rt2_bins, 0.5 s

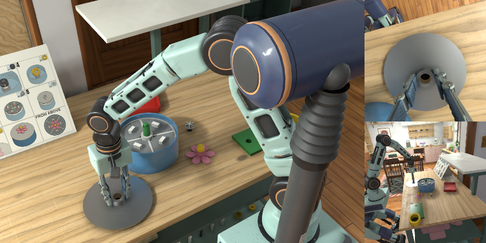R 371 307 35, -1 1 -100, 0 100 1, 38. Camera -370 543 932, 65 -40 -64, -53 -85 -1

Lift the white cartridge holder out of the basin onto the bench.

0 128 128 127 127 127 128 153
